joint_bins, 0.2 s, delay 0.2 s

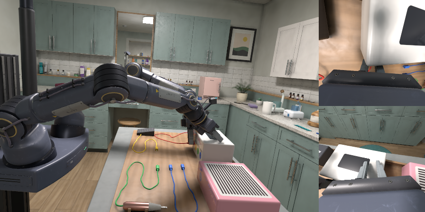R joints 0 65 35 59 -78 32 34, 763 0 978, 71 27 -65, 36 -93 0, 25. L joints -2 63 1 48 -6 64 7, 676 131 900, 10 -27 -96, 5 -96 28, 16. Torso joints 510. Base. Camera 507 -807 1249, 0 98 -19, 100 1 8

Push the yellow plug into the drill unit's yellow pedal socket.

128 128 128 128 128 128 128 57 127 122 128 130 127 133 125 55 128 128 128 128
